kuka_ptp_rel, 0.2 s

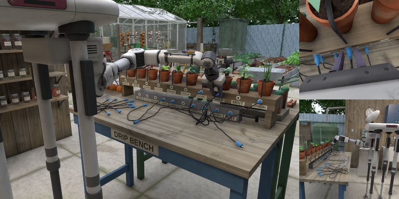R joints -19 101 92 91 -71 -79 -75, 850 -243 141, 52 1 -85, 1 -100 0, 31. Torso joints 607. Base. Camera -272 -782 438, 71 65 -26, 67 -74 -1

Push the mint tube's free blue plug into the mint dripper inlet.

PTP_REL {A1 -0.24, A2 0.25, A3 -0.32, A4 0.58, A5 -0.20, A6 -0.36, A7 -0.24}
